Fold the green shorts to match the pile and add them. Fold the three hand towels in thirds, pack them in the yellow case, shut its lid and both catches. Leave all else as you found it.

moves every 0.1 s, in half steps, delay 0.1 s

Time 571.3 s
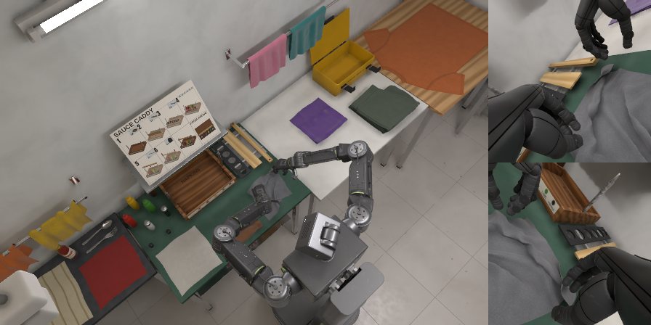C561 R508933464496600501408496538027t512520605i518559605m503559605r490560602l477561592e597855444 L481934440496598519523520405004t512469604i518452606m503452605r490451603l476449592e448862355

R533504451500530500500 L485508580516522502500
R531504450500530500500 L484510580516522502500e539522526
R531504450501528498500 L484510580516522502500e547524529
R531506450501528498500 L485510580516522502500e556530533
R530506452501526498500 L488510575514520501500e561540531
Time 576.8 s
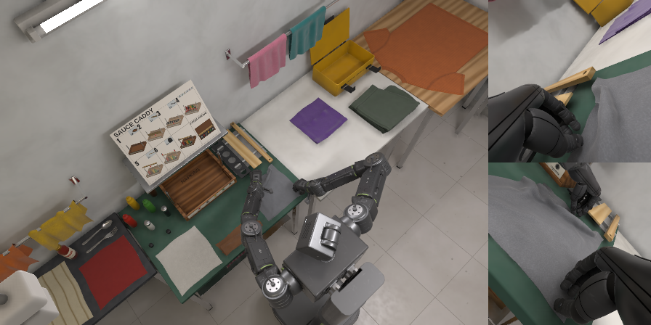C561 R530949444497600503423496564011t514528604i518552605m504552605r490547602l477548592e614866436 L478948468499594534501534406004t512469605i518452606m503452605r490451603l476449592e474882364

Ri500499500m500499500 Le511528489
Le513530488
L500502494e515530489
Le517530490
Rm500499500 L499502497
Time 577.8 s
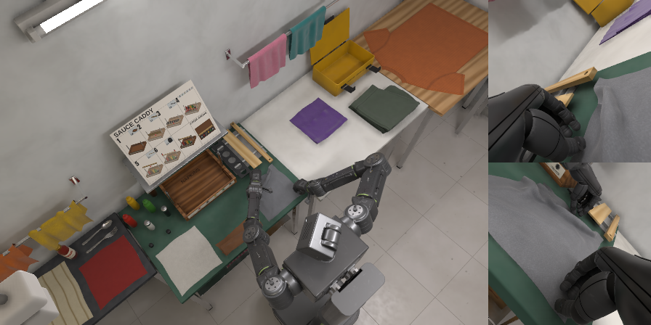C561 R531949444497600503423496564010t513528604i518551605m504550605r490545602l477547592e614866436 L477948469500594534501534406008t515473605i518452606m503452605r490451603l476449592e479886363

Rt500499500 L483506504t495503502e550476526
Rr500499500 Lt492500501e546478520
Lt490497500
Lt488496499
Lt487495498
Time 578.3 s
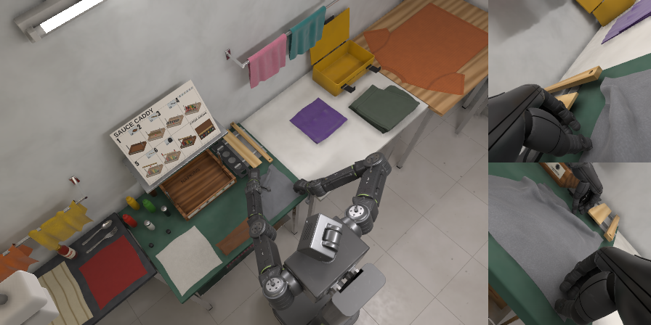C561 R531949444497600503423496564010t513528604i518550605m504550605r490544602l477546592e613865436 L476947470501594534501534406012t520476607i518452606m503452605r490451603l476449592e486882368

Lt487495497
Lt488496497
hold
hold
L498498495t498503500
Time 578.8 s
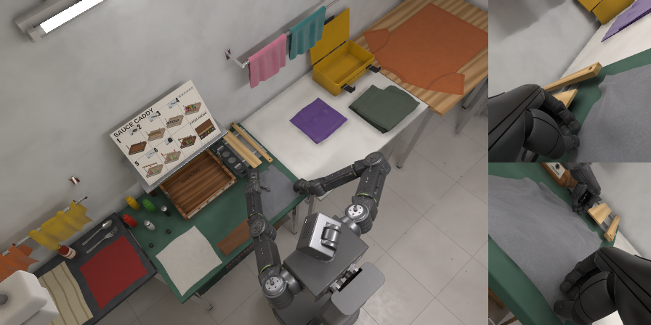C561 R530949444497600502423496564011t513526604i518550605m504550605r490544602l477546592e613865436 L475949470500594534501534406002t507467603i518452606m503452605r490451603l476449592e486882368

Lt500503501
Lt502504501
Lt503504502
Lt503504502
Lt504505502
Lt505505502
hold
Lt506506502
hold
Lt506506502
R498498499 L508492501503500499500t506507502
R498488499 L516474508504502500500e474472507
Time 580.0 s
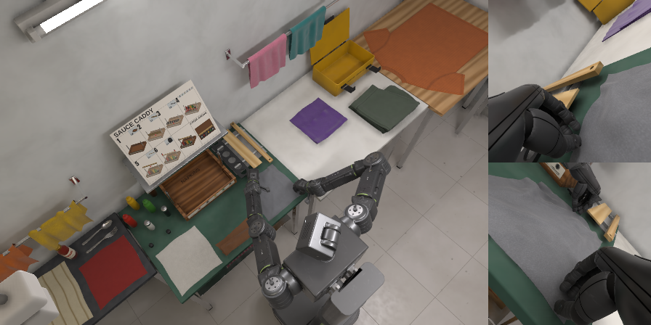C561 R530949444497600503423496564011t513527604i518550605m504550605r490544602l477546592e613865436 L474948470499594534501534406004t511469604i518452606m503452605r490451603l476449592e485882368

R498478499 L509474499500502500500t506506501
R501468498 L497476486496500500500t501500500
R499464497t499495500i500507500m500507500r500513500l500508500 L475492466t497497499
R499464497t499493500i500509500m500508499l500513500 L453502456t496496499
R498464499m500508500r500510500 L445494459
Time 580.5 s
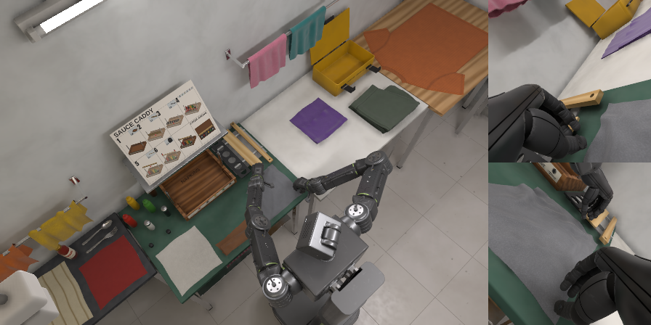C561 R531943444497600503423496564019t513523604i518555605m504555605r490554602l477553592e615863436 L478942472501593536498536407007t514472605i518452606m503452605r490451603l476449592e478871370

R498464499r500506500l500508500 L472476478494494500500
R499466497 L493470491
L500478496
R501488498 L503486497498502499500
L501494496
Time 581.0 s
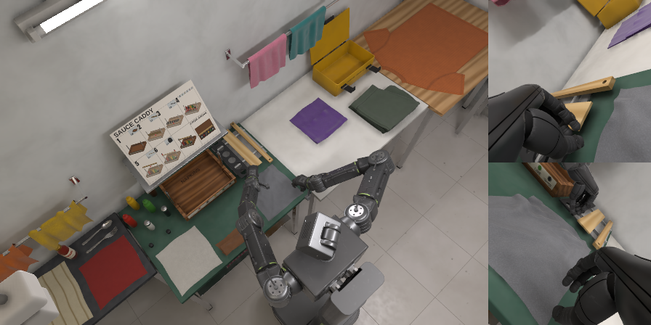C561 R530938444497600503423496564026t512520604i518559605m504559605r490559602l477561592e617860435 L474938470500594533501533406005t513470605i518452606m503452605r490451603l476449592e473863371

hold
hold
hold
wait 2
R497500497
hold
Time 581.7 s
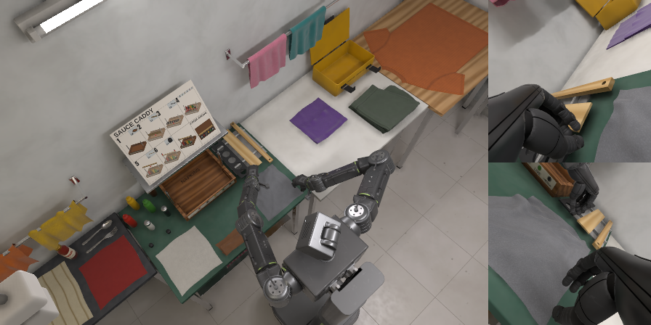C561 R530938445497600503423496564026t512520604i518559605m504559605r490559602l477561592e617860435 L474938470501594533500533406005t513470605i518452606m503452605r490451603l476449592e473863371

hold
hold
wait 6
R499480502499502497500t500494500i500506500m500506500r500506500l500506500 L498476493504500501500t500504500i500495500m500494500r500495500l500495500
R501462509499504497500t500493500 L497456492506500500500t500510500i500489500m500489500r500489500l501492500
R499446513497506497500i500505500m500505500 L494440489508500501500t500515500i500484500m500484500r500485500l500489500
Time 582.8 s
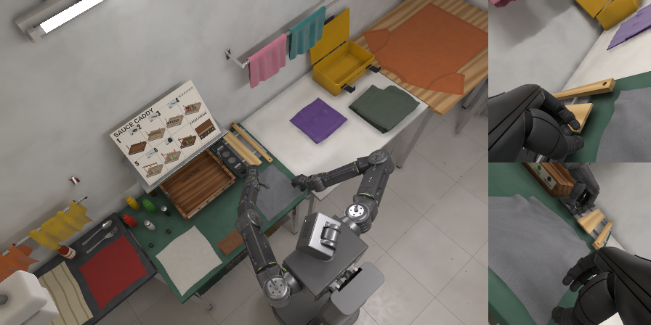C561 R530935445498600502423497564035t512516604i518563605m504563605r489564603l477566592e617860435 L474935470500594535500535406014t513474605i518447606m503447605r490446603l477445592e472859371

R501440513497506497500 L494436487508500501500t500513500i500487500r500488500l500488500
R501440513497506497500 L494436487509502499500l500491500
R502442512497506497500 L494436489511502500500
R499442513497506497500 L491436490511502500500
R499440513497506497500 L491436490511502500500
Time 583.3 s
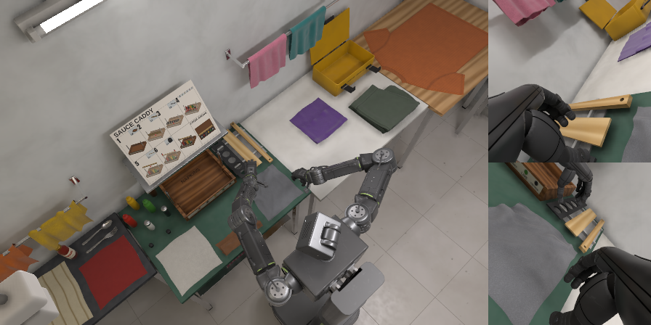C561 R530924448500600500426500568039t512513604i518565605m504565605r489565602l477567592e619855435 L473922468500591541499541409039t512487605i518434606m503435605r490434603l477433592e466847369

R501440513 L493436491509502499500e469464481
R502440512499506497500 L493436491509502499500
R501442513499506497500 L493436491509504499500
R499444513497506497500 L493438491509504499500
R501460509 L492456493507502498500
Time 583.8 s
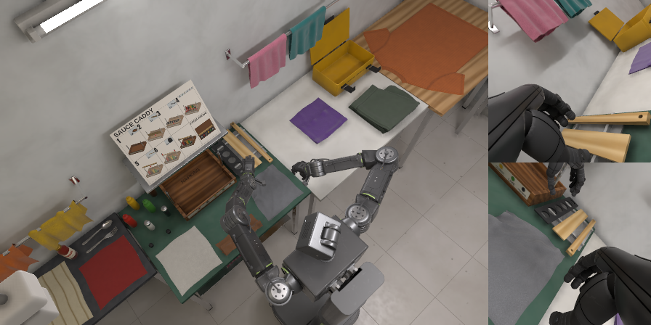C561 R530912452502600498429503571040t512513604i518565605m504565605r489565602l477567592e621852434 L471909467501588547498547412039t512487605i518434606m503435605r490434603l477433592e460838365

L498476495
hold
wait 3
L500498496
hold
L504502491499502497500
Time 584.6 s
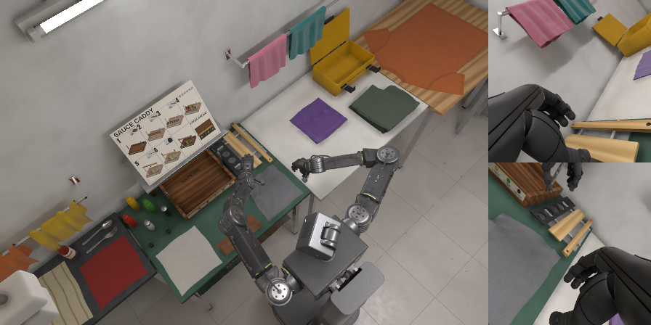C561 R530909452503600497430504571040t512513604i518565605m504565605r489565602l477567592e621851434 L471906467501588548498548413039t512487605i518434606m503435605r490434603l477433592e459837364

L515514478494506489500
L532530457484514476500
L550544429472520461500
L563548400463526451500
L568544372455530446500
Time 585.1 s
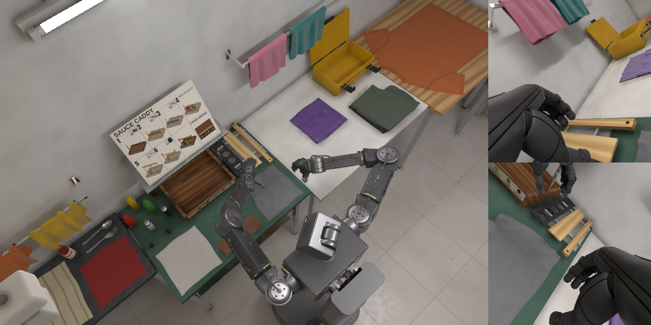C561 R530909453502600497430504571040t512513604i518565605m504565605r489565602l477567592e621851434 L477912459518591539498540408039t512487605i518434606m503435605r490434603l477433592e451841359

R500498496 L562532348448530447500e420542425
Re499492504 L543518332443528454500e413562399
L509508325442520468500e409572378
L463502326444506491500e414582358
L419498336449488510500e427572348
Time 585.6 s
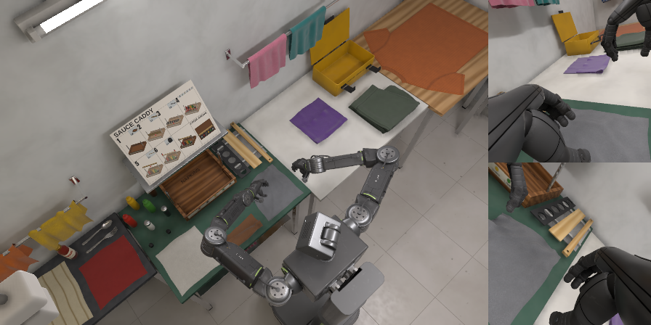C561 R531909452502600497430504571040t512513604i518565605m504565605r489565602l477567592e621850434 L488917426551586499488506401039t512487605i518434606m503435605r490434603l477433592e434851339

L377494350456470530500e442562342
L345490365463450544500e458544346
L325480377474434554500e473532352
L318468389483424558500e485518365
L325456398492422557500e494510379
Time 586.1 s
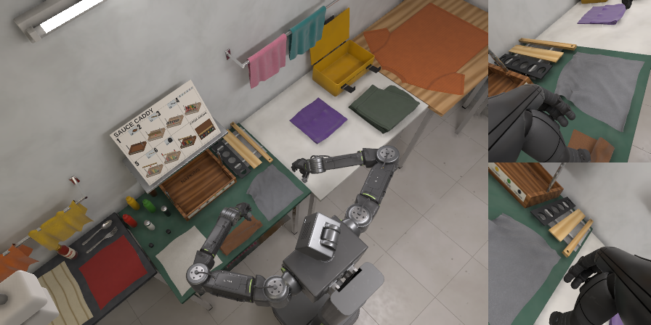C561 R530909452502600497430504571040t512513604i518565605m504565605r489565602l477567592e621850434 L464916399536592486513481403039t512487605i518434606m503435605r490434603l477433592e425859312

L346450411499428551500e500502401
L379452426504440545500e504498426
L417462448505458532500e504498452
L454478469503476519500
hold
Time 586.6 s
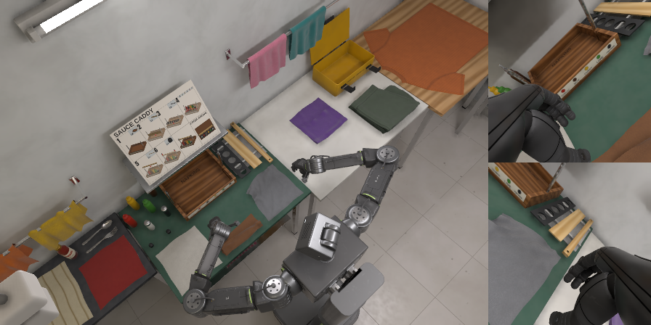C561 R530909452503600497430504571040t512513604i518565605m504565605r489565602l477567592e621850434 L434907382507600496561492421039t512487605i518434606m503435605r490434603l477433592e425860292

L496496494499496504500
hold
hold
hold
R467498476500502500500
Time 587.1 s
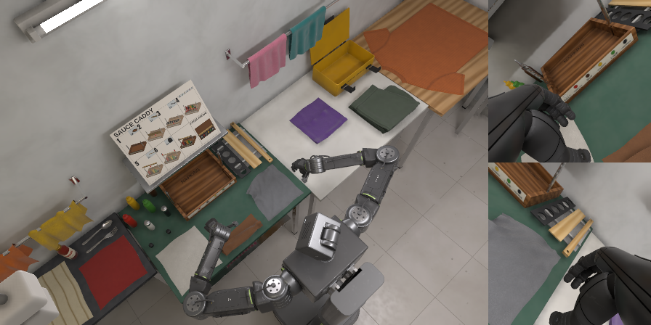C561 R530909452503600497430504571040t512513604i518565605m504565605r489565602l477567592e621850435 L431906380503600496565495424039t512487605i518434606m503435605r490434603l477433592e425860290

R433498452
R404500434500504500500
R395500428500504500500
R394500426500504500500
R397498425e365500532
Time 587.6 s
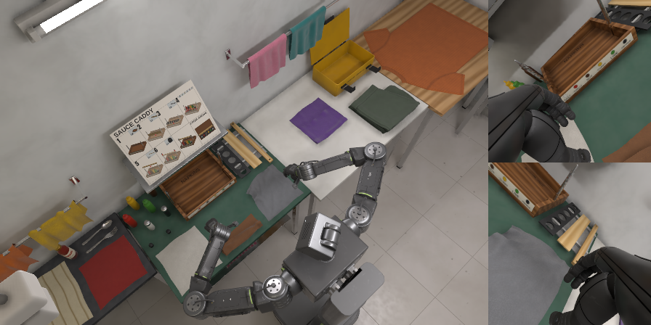C561 R517909444503600497431504572040t512513604i518565605m504565605r489565602l477567592e607851441 L431906380503600496565495424039t512487605i518434606m503435605r490434603l477433592e425860291

R397498425500502500500e355476524
R397498425500504500500e349450513 Le500500500
R398498427e342438497
R398498427500504500500e343428483
R398498427e345426467
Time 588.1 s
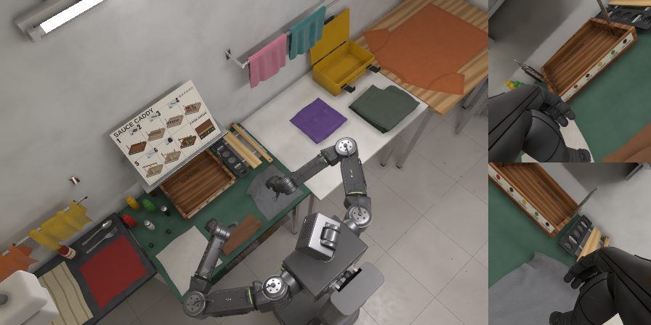C561 R495909428503600497433505574040t512513604i518565605m504565605r489565602l477567592e576846445 L431906380503600496565495424039t512487605i518434606m503435605r490434603l477433592e425860290

R398496427500504500500e352434454
R400498428e361446443
R404498432e376464438
R432498449499502502500e417482454
Re456496474
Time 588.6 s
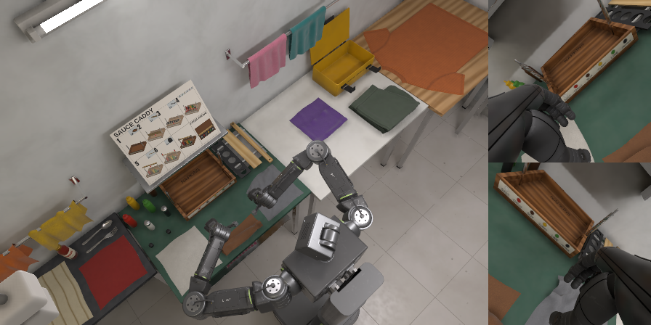C561 R474909413504600497435505576040t512513604i518565605m504565605r489565602l477567592e546834436 L431906380503600496565495424039t512487605i518434606m503435605r490434603l477433592e425860290

hold
hold
L504498501
R503498499
hold
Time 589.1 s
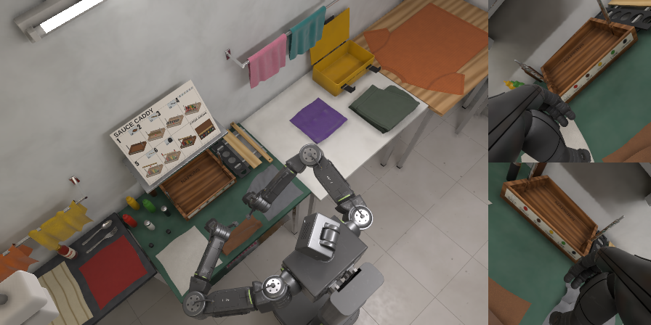C561 R469909410503600496435505576040t512513604i518565605m504565605r489565602l477567592e541833433 L431906380503600496565495424039t512487605i518434606m503435605r490434603l477433592e425860290

hold
R504498501
hold
hold
hold
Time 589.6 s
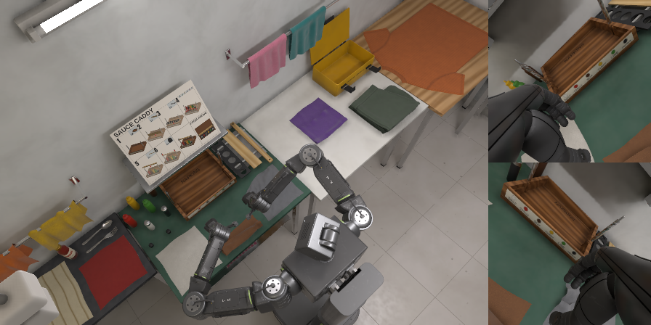C561 R469909410503600496435505576040t512513604i518565605m504565605r489565602l477567592e541833433 L431906380503600496565495424039t512487605i518434606m503435605r490434603l477433592e425860290

hold
R504520491t501502500i500499500m500499500r500498500l500498500 L507522494t500496500i500502500m500501500r500502500l500502500
R505542483t501507500i500496500m500498500 L511544489502500501500t501491499i500505499m500503499
R505558476t500502500i500499500m500499500 L515564484t500496500i500502500m500501500
R506564474t500507499i500496499m500497499 L513568484t500501500m500501500
R506564474502500501500t500498500i500501500m500499500 L514570482
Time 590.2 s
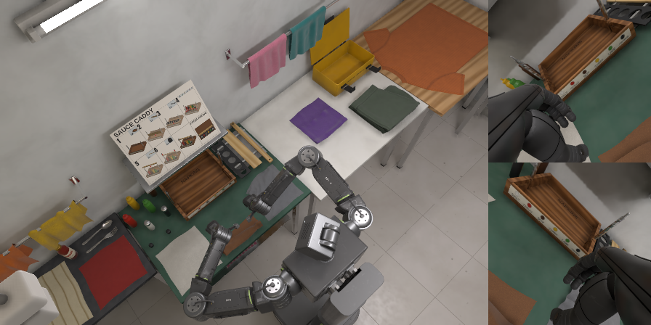C561 R469916407503600496435505576034t513517604i518563605m504564605r490564602l477565592e538838432 L432914379503600496565495424031t513481604i518437605m503437605r490436603l477434592e426864289

R506564474i500501500 L514570482
R504564474t500496501e475544486 L516570483502500501500
R506566474501500503500e474542483 L516570483t500501500
R505566472 L516570483e508522497
R506562474 L513568484
